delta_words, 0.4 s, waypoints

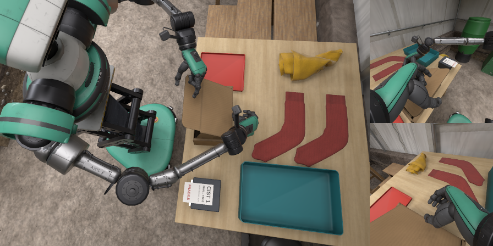R 138 863 300, -23 73 64, 97 20 12, 28, tips 15 25 124, 21 68 125, 4 68 125, -12 69 122, -27 71 109. L -67 732 357, -37 79 -49, -76 3 64, 44, tips 16 -7 124, 15 -87 126, 6 -44 74, -9 -40 66, -21 -40 59. Base. Camera 996, -9 95 30, 100 10 0

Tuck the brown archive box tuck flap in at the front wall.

R down 2 tipaway 0 close 1t500500500i500500500m500500500r500500500l500500500 L left 4 down 6 near 2 tipnear 1 ccw 1 open 1t500500500i500499499m500500499r500500500l500500500 B500500500
